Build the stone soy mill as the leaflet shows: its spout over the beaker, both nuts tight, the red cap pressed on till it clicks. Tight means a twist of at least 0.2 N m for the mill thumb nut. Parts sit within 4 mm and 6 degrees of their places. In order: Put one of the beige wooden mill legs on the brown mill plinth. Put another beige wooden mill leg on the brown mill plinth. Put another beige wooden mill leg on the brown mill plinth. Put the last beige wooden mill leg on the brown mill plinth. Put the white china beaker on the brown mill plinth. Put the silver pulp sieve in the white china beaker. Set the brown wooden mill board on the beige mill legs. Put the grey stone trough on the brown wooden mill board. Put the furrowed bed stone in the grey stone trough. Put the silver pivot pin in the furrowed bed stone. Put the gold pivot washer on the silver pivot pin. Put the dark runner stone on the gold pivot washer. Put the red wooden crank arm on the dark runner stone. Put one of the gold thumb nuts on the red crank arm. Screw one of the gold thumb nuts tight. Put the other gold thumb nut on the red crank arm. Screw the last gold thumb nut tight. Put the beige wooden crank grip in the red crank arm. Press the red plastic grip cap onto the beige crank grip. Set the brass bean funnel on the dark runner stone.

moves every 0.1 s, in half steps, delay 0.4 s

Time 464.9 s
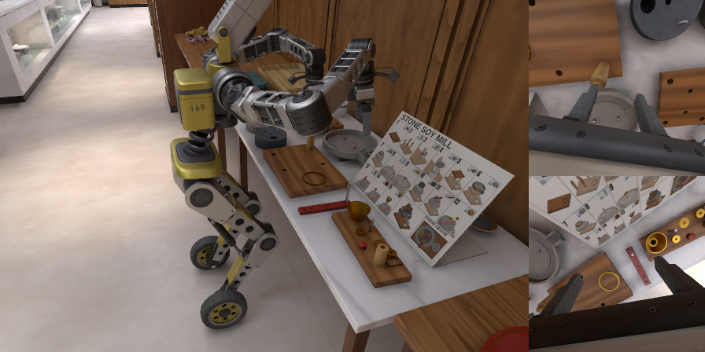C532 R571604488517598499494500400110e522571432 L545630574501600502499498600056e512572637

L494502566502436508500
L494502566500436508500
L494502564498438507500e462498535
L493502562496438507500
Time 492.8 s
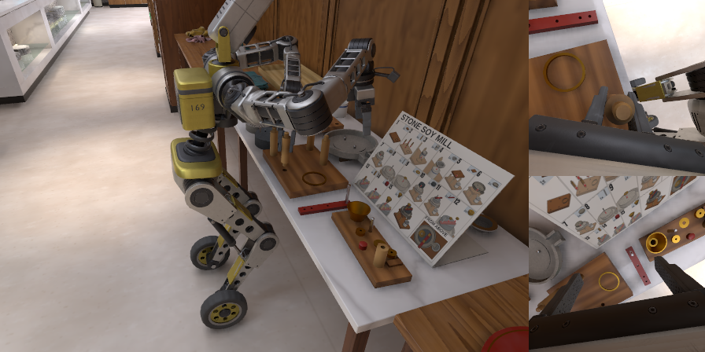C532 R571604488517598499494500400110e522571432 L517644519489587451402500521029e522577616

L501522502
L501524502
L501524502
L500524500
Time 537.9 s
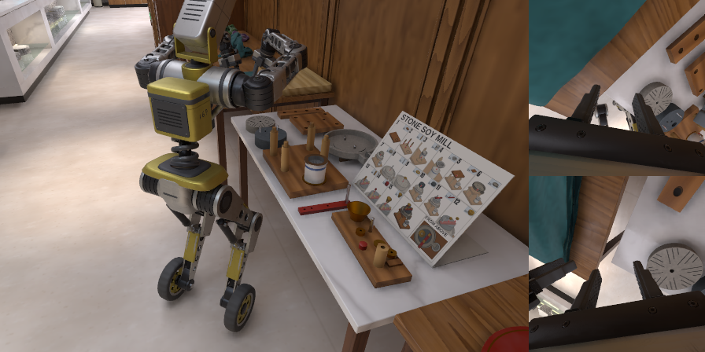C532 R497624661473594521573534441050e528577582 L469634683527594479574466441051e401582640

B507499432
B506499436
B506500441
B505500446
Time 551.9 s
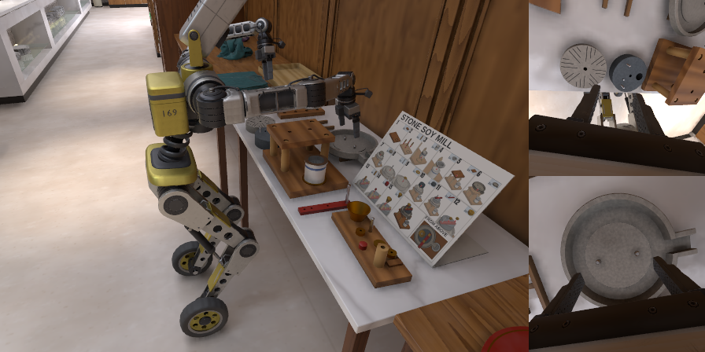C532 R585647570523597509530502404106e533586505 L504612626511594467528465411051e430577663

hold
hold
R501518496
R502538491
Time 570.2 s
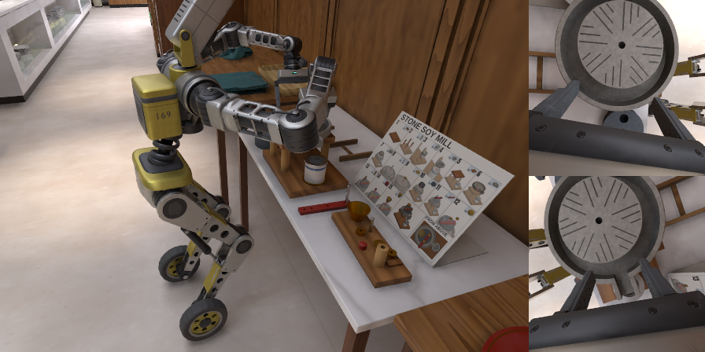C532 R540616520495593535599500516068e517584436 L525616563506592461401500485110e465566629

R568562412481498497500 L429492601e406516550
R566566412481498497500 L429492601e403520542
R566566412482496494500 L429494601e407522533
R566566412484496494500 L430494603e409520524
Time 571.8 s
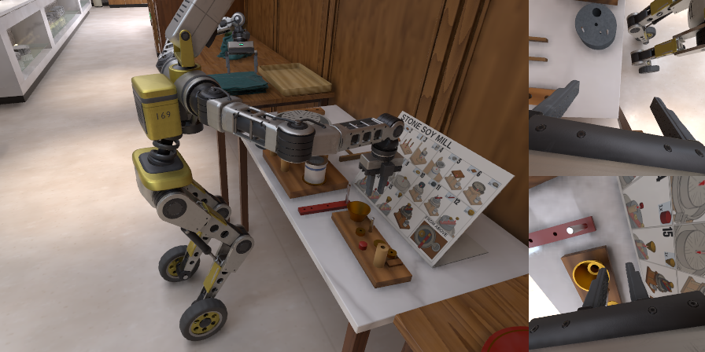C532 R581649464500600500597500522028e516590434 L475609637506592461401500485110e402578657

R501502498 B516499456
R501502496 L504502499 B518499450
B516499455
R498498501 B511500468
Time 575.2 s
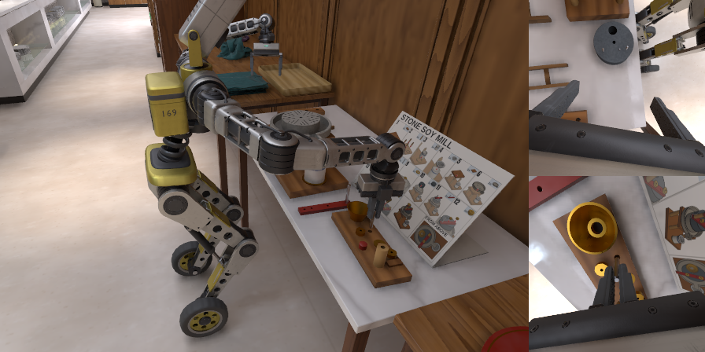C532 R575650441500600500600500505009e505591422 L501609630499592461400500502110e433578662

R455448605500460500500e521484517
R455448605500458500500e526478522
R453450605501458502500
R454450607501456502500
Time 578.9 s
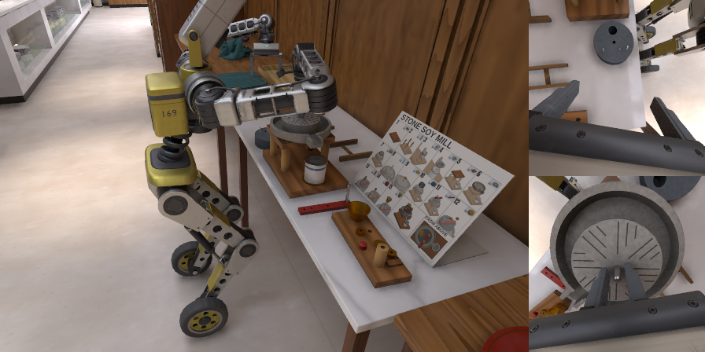C532 R532619542501600500522499598025e534574471 L501609630499592461400500502110e433578662

R528456433500504500500
R538484409500510500500
R541512398500514500500
R543532396498514501500
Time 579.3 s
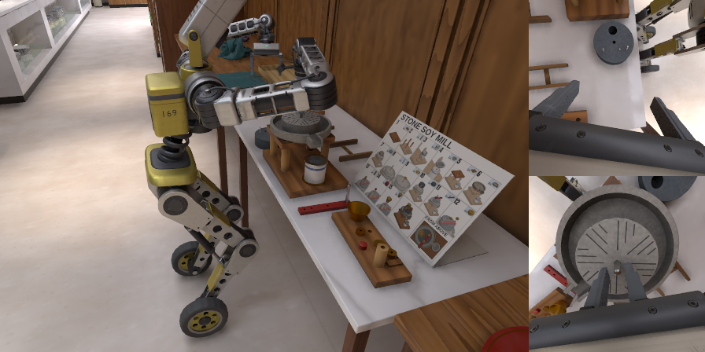C532 R532613542501600500522499598026e533571471 L501609630499592461400500502110e433578662

R541540396498514501500e460528411
R541544396500516500500
R541544398500516500500
R541546398498514501500
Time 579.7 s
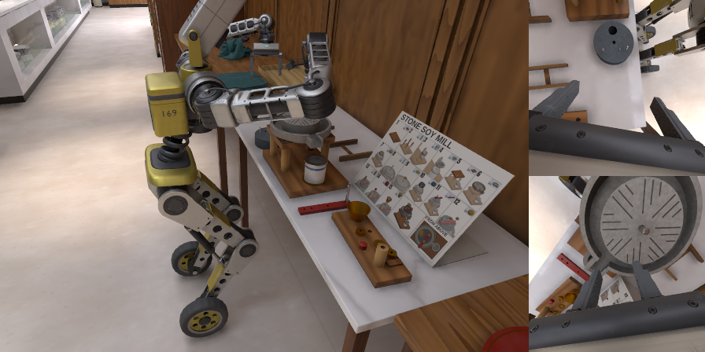C532 R539609524501600501529499596048e529573454 L501609630499592461400500502110e433578662

R542546400498514501500
R542548400500516500500
R540550401500516500500
R540550401500514500500
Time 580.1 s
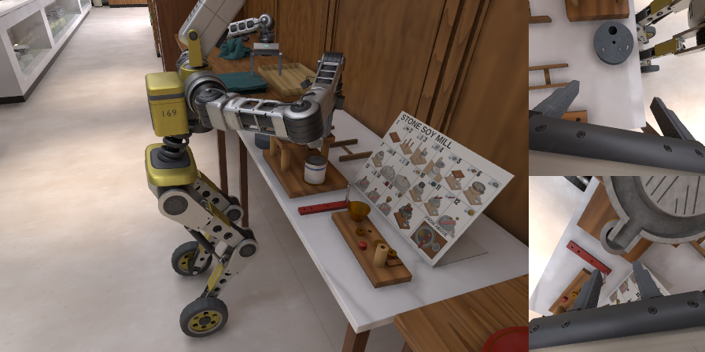C532 R547617503501600501538499592048e519580436 L501609630499592461400500502110e433578662

R540550401498514501500
R540550401498514501500
R542550402499514498500
R542550402499514498500
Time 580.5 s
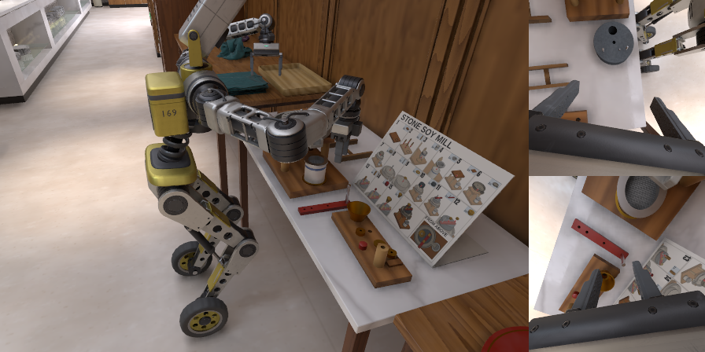C532 R558629478500600501550499587048e509586425 L501609630499592461400500502110e433578662

R540548401500512500500
R540548401500512500500e505502503
R540548407499510498500e512504507
R532538425499508498500e517504510
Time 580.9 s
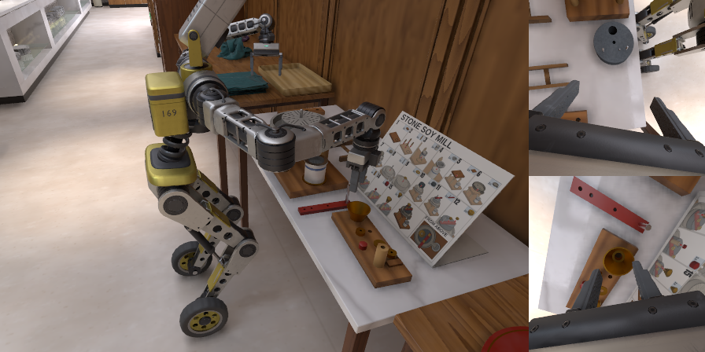C532 R566641456500600500559500581048e504589421 L501609630499592461400500502110e433578662

R524526448
R514512476499502498500
hold
hold
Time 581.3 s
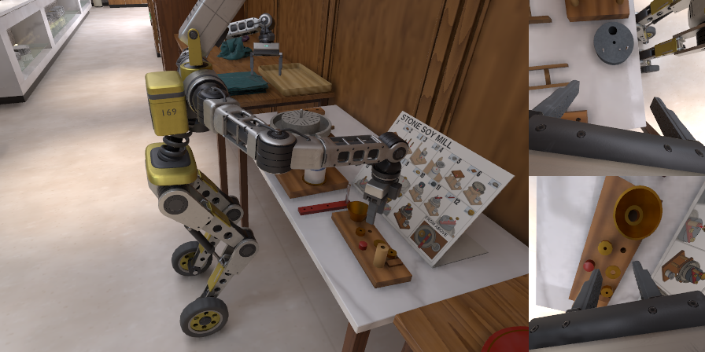C532 R575651434500600501566500575048e504590422 L501609630499592461400500502110e432577662

hold
hold
hold
R500518500
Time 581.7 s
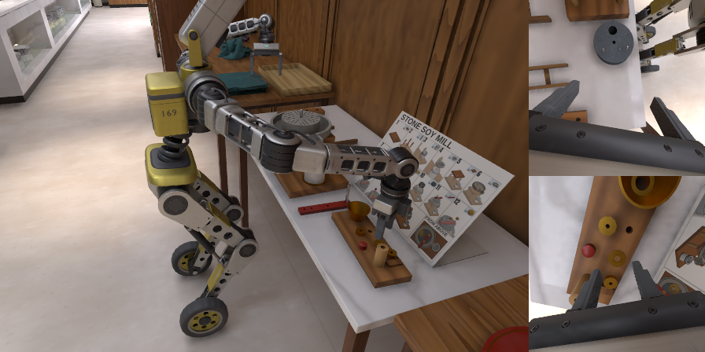C532 R578655427500600501567499574048e507591423 L501609630499592461400500502110e433578662

R499538502
R499544502
R500540500
R500530500
R500522500
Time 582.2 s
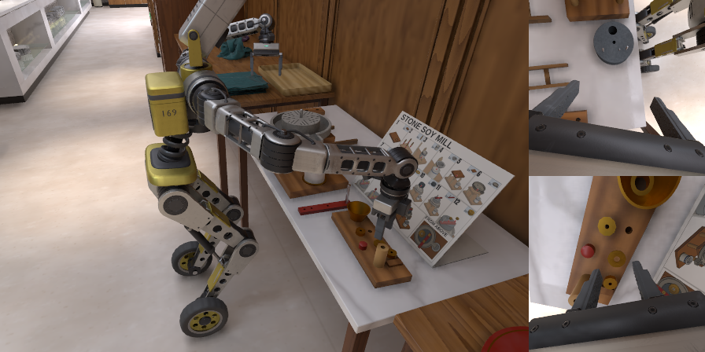C532 R578655427501600500567499574048e507591423 L501609630499592461400500502110e433578662

R500512500
R500504500
hold
R500502500501500502460
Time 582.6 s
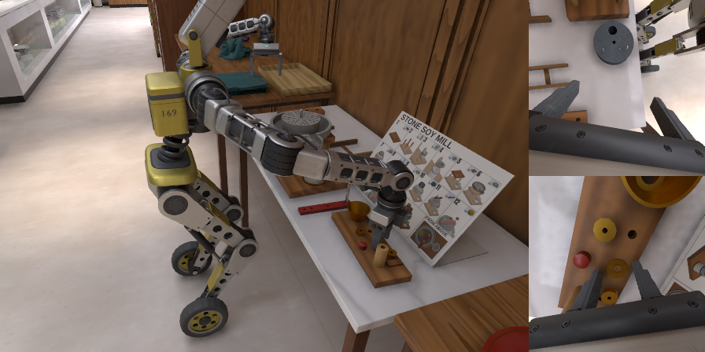C532 R578665427500600500567500574048e508593424 L501609630499592461400500502110e433578662

R500502500500500500460
R501502502500500500469
hold
hold
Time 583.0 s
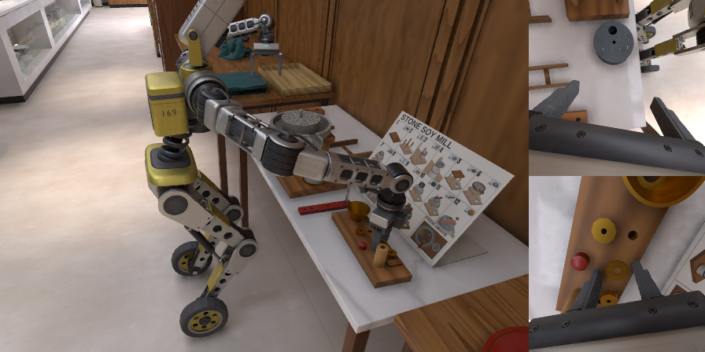C532 R578666427500600500567500574048e508594424 L501609630499592461400500502110e433578662

hold
hold
hold
R500482500
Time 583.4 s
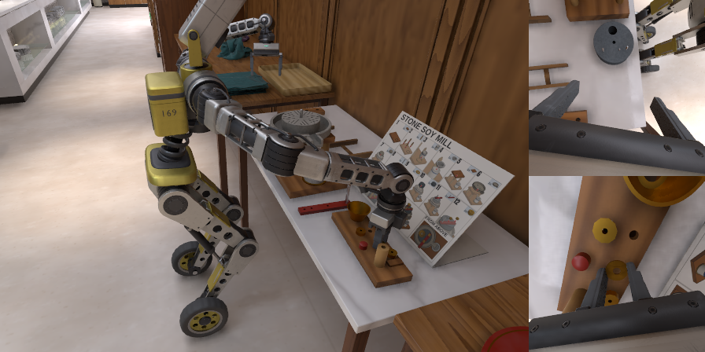C532 R578666427500600500568500574031e508594425 L501609630499592461400500502110e433578662

R499460504
R488438526500494500500
R479430555500486500500
R468434577500476500500
R462444593500466500500
R460450599501460502500
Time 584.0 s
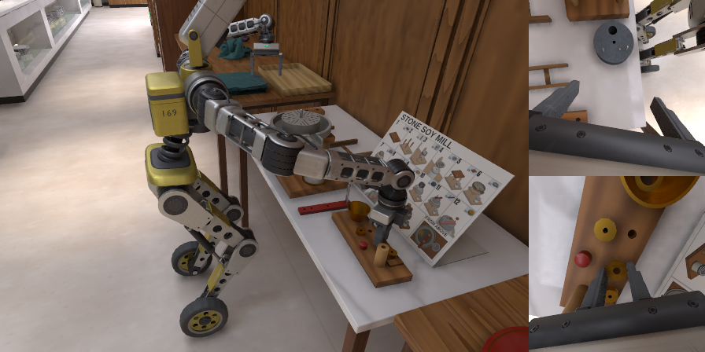C532 R578662428500600500567500574031e507593424 L501609630499592461400500502110e433578662

R459452602501456502500
R459450602501456502500
R457450602501456502500
R457452604501454502500e526482522
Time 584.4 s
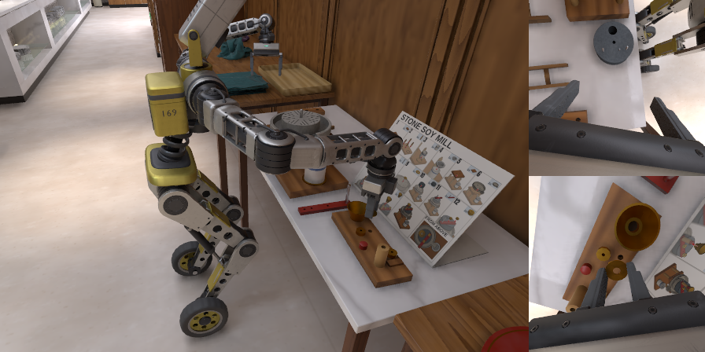C532 R572648444501600500553500585031e503590421 L501609630499592461400500502110e433578662

R459452604500454500500
R459450602501456502500
R459452602501456502500
R460452601502456501500
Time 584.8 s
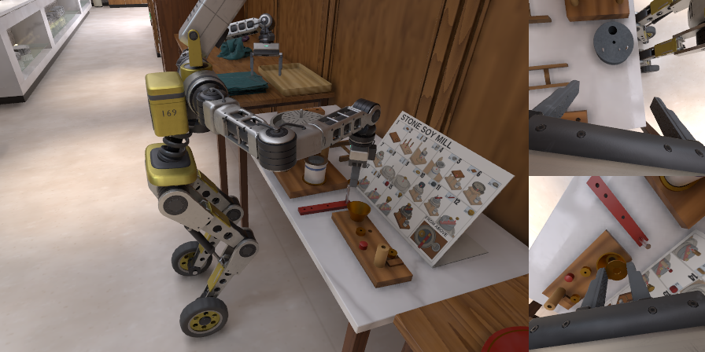C532 R562637466500600500523500597031e505588422 L501609630499592461400500502110e433578662

R459452602502456501500
R459456602500456500500e548470566
R459458604500456500500e546464573
R457458604500454500500
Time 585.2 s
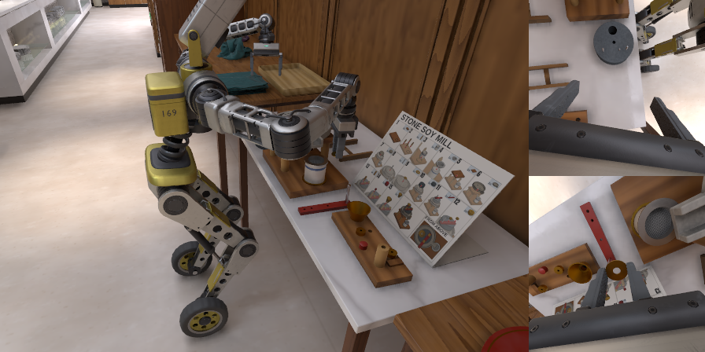C532 R553626488500600499488501599031e514584430 L501609630499592461400500502110e433578662

R457462604500456500500
R457472604502460501500
R459484602502468501500
R466494583500478500500e516482578
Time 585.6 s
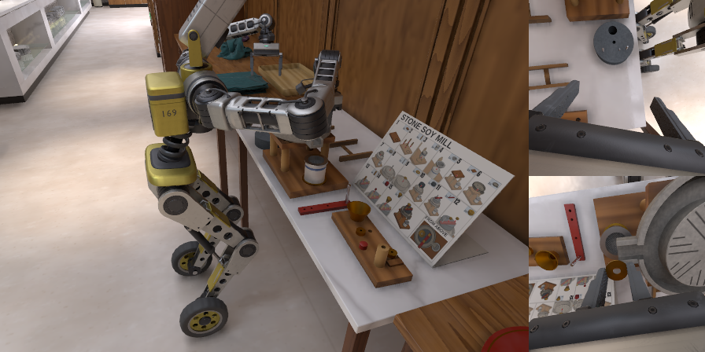C532 R544616511500600499456501590031e525577444 L501609630499592461400500502110e433578662

R476498560500486500500e508486556
R487500530502492499500
R496500509
hold
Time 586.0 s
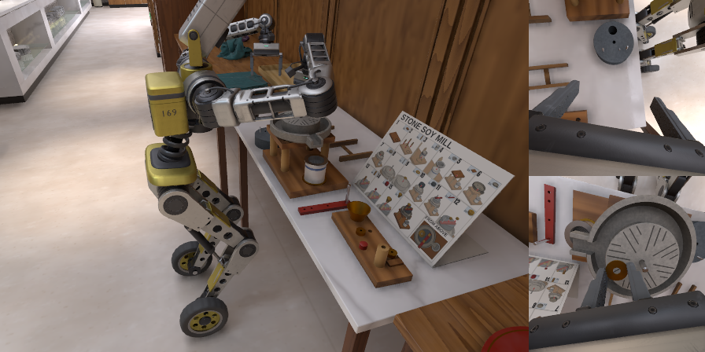C532 R535610534500600500431500572031e532572464 L501609630499592461400500502110e433578662

hold
R500510500
R500522500
R500526500
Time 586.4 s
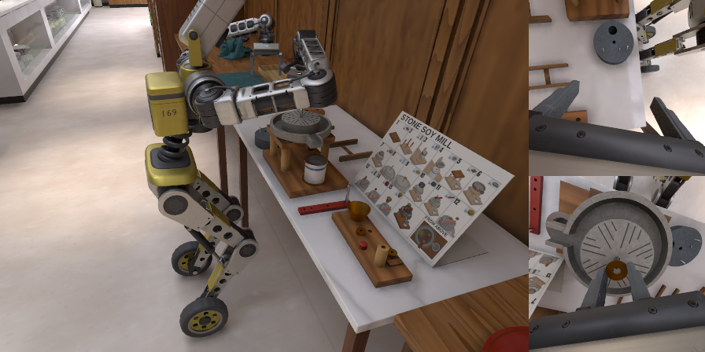C532 R531609542500600500426500567031e534571472 L501609630499592461400500502110e433578662

R499524498
R499526498
R500530500
R501530502
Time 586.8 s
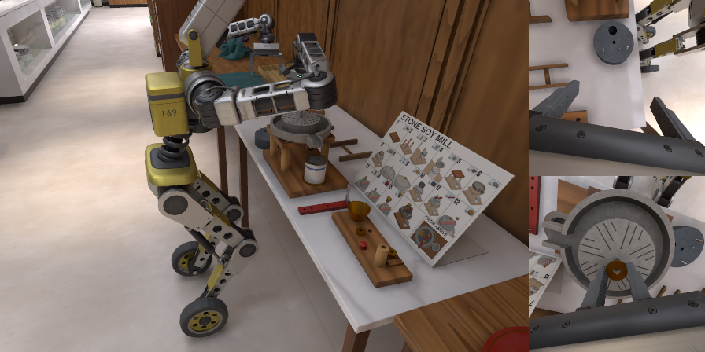C532 R532612543500600500426500567031e534572472 L501609630499592461400500502110e433578662

R500522500
R500512500
hold
hold
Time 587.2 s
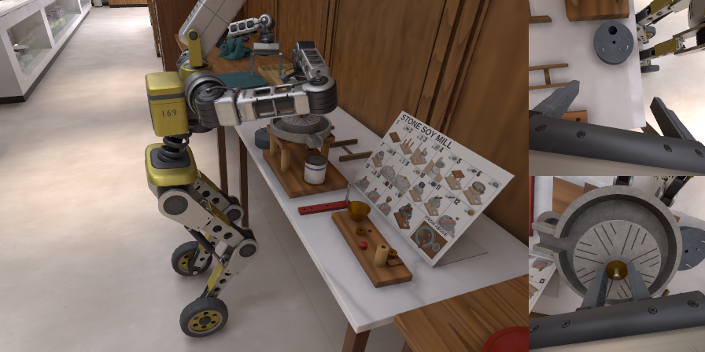C532 R531619542500600500426500567031e534575471 L501609630499592461400500502110e433578662

R500500500500500500516 L501514487503510497500
R499496498 L502530475507522496500
R495478489500506500500 L502546462511536493500
R487460473501514502500 L504556451512548491500
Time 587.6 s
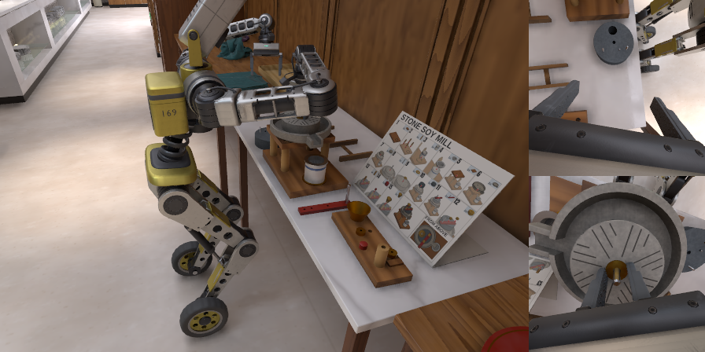C532 R531621542500600500426500567031e535576471 L501609630499592461400500502110e433578662

R471466437499532502500 L503560450513552488500
R460482403499550504500e470488409 L504560451515554488500
R464492387500560506500 L504558451517554487500
R476496386498566507500 L506558451515554488500
